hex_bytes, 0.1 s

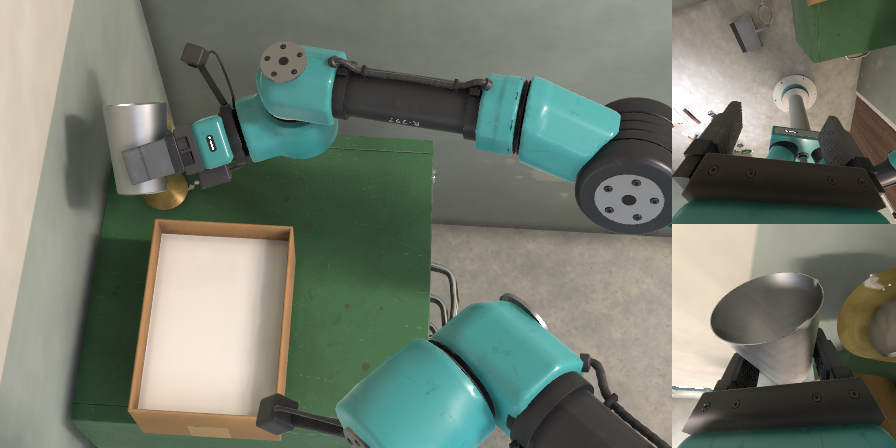R -216 1068 545, -96 12 -27, -5 85 53, 63. L 54 888 163, 0 100 0, 45 0 89, 94. Camera 1285, 0 92 40, 100 -1 0

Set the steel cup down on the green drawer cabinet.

7FB8047FA7EC7F57946EF800800800800800800000
